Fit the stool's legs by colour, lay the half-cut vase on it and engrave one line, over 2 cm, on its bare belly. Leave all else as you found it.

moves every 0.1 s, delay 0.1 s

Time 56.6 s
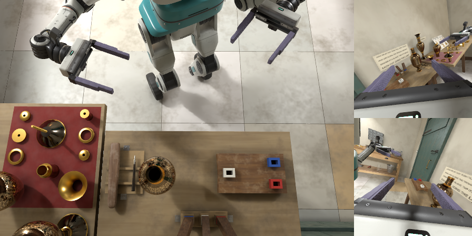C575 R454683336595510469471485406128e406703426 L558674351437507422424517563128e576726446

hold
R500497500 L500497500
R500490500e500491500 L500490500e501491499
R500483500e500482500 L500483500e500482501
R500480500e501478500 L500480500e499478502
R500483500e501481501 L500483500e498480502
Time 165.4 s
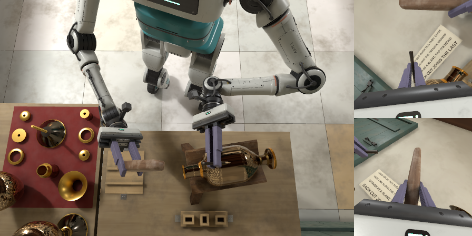C575 R470668256539444427415448494037e413696374 L526674261496476403428568487010e603680331

L501501500500500500500
hold
L500501500
hold
R501499500
R504497499499500500500
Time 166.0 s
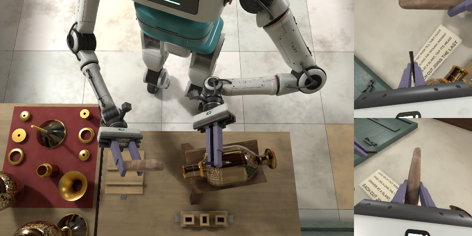C575 R470667256539444427415448494037e413696374 L526674261495476403429569486010e604680331

R517504500498499504500
R562550504499497524500
R589584507500496537500
R517517501500500507500
R432433493501503471500
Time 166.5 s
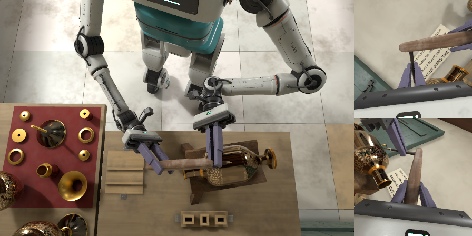C575 R490683258553454429430429494038e420697371 L527674261496476403429569486010e604680331

R428432494501501473500
R480481499500499494500
R552549504500498522500
R587584508499497537500
R517517502500500507500
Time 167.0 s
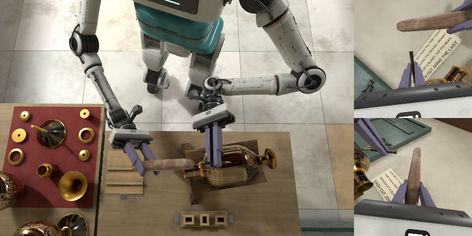C575 R487681257553454429429430493037e416695371 L526674261495476403428568487010e603680331

R432433493501502471500
R432435494501502473500 L497500500
R486487499500500495500
R557554504500498524500
R588585508499497538500
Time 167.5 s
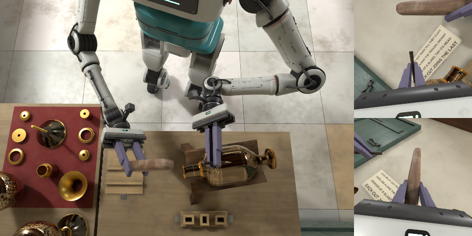C575 R483676257550451428425434493037e416695371 L526674261495476403428568487010e603680331

R517517502500500507500 L498497499
R434435494501502472500 L493494500
R431433494501501474500 L493493500
R473474499500499491500 L497497500499500500500
hold
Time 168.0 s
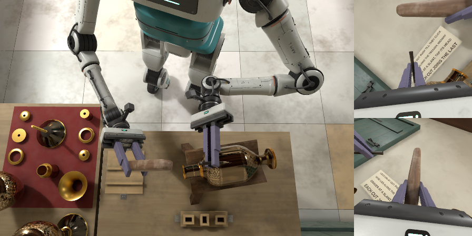C575 R472667256541444428416446493037e413695373 L524672261496476403428568486010e602681330

hold
R500499500499501499500
R500499500
hold
hold
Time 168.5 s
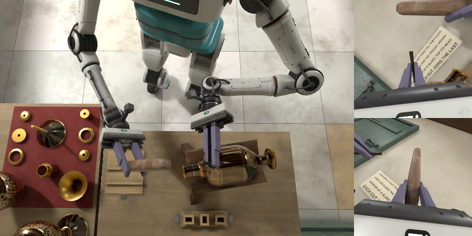C575 R473667256541444428416447495037e414696373 L524673260495476403428568486010e602681330

R499498499500500499500 L503503501
R508504499499499502500 L505506501499500500500
R555549503499498522500
R587583507499497537500 L501501500
R518517502500500507500
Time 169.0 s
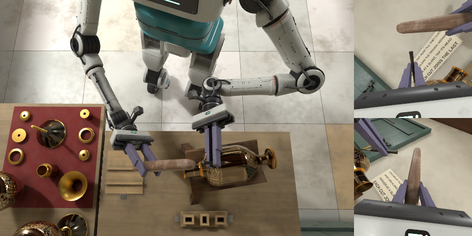C575 R492685257556456430434425494039e421695369 L526674261496475403428568485010e603681331

R432434494501502471500
R428433494502501473500
R479481499501499494500
R552548504499498522500
R587583507498498537500
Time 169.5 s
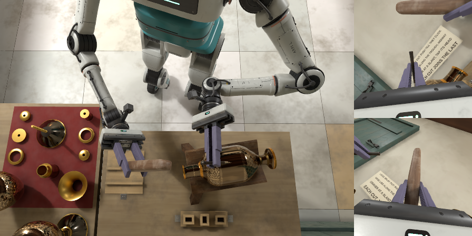C575 R476669256544445429418443493037e414695372 L525674261495475403428568486010e603681331

R518517501500500507500
R432434494502502471500 L500501500
R432436495501502473500
R486487500500500495500
R557553504500498523500
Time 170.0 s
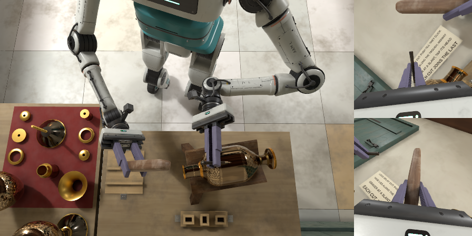C575 R474668256542444428417445494037e414695372 L525674261495475403428568486010e603681331

R589585507499497538500 L501500499
R518517501499500507500 L497497499
R433435494501502472500 L493494499
R430434494501501473500 L493493500
R473474499500500490500
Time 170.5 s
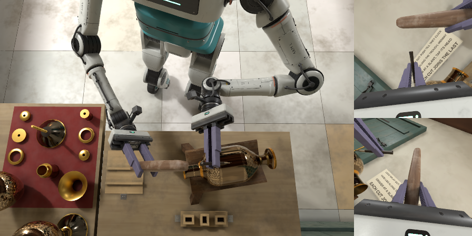C575 R473667256541443428416446494037e415695372 L524672261495475403428568486010e602681330

hold
hold
hold
hold
L503504500
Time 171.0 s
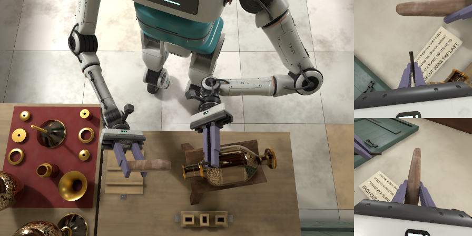C575 R473666256540443429415447494037e415695372 L524672261495475403428568486010e602681330

L505506501499501500500
L504504501
hold
L501501500
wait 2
L500501500
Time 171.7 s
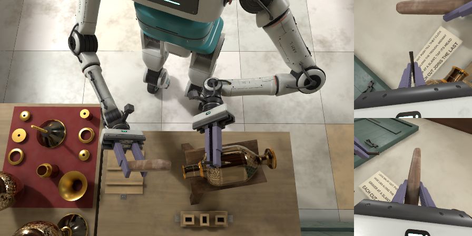C575 R473666256540443429415447494037e415695372 L525674261494474404428568486010e603681331

hold
R498499500499499499500
R505507500498499502500
R553552503498498523500
R586584507499498537500
R518517502500500507500
R433434494502502471500
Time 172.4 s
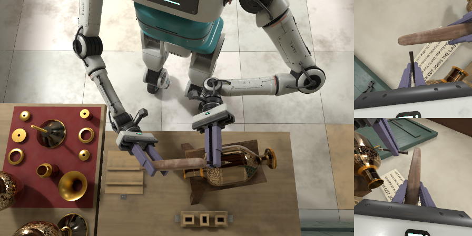C575 R493686257557455431434425495040e422696369 L526674261495474404429568485010e603681331

R430435494502501474500
R483484500500499495500
R555551504499498523500
R588585507499498538500
R518517501500500507500
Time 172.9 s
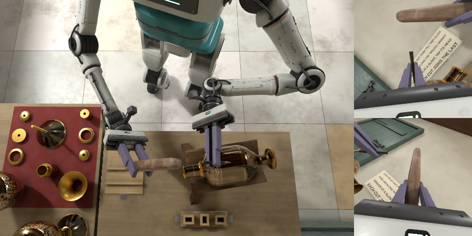C575 R488682257555453431430428494037e421695368 L525674261495474404428568486010e603681331

R433434494502502471500
R427432494501501472500
R478479499500499493500
R551546503500498522500
R586583507499498538500
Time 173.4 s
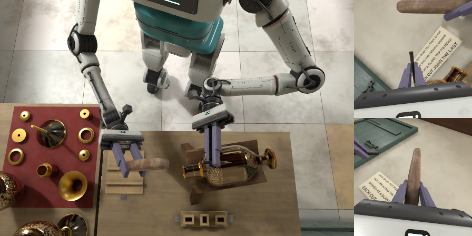C575 R475670256545444430418442494037e417694370 L525674261495474404428568486010e603681331

R517517502499500507500 L498497499
R432433494501502470500 L494494499
R430434494501501472500 L493494500
R473475499
R498497500500500499500
